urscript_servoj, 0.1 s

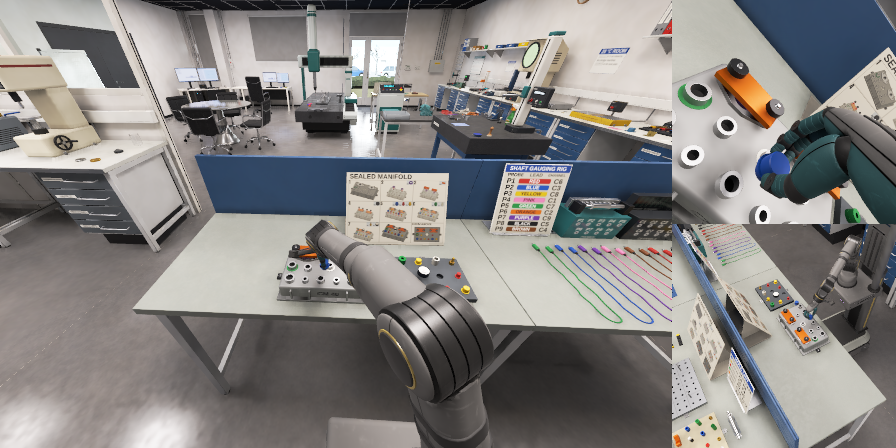R joints -43 19 -14 95 -22 36 45, 520 225 129, 0 0 -100, 100 1 0, 19, tips 13 24 104, 20 55 105, 5 55 105. Torso joints 511. Base. Camera 27 164 639, 81 4 -59, 5 -100 0
servoj([-0.7422, 0.3300, -0.2455, 1.6550, -0.3920, 0.6348, 0.7790])
rq_move(196)
set_thumb([0.013, 0.024, 0.104])
set_index([0.020, 0.055, 0.105])
set_middle([0.005, 0.055, 0.105])
set_torso([0.511])
set_base([0.000, 0.000, 0.0000])

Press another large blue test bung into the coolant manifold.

servoj([-0.9122, 0.4774, -0.2767, 1.4677, -0.4026, 0.7376, 0.9255])
rq_move(244)
set_thumb([0.014, 0.041, 0.098])
set_index([0.019, 0.046, 0.102])
set_middle([0.005, 0.045, 0.101])
set_base([0.000, 0.000, 0.0001])
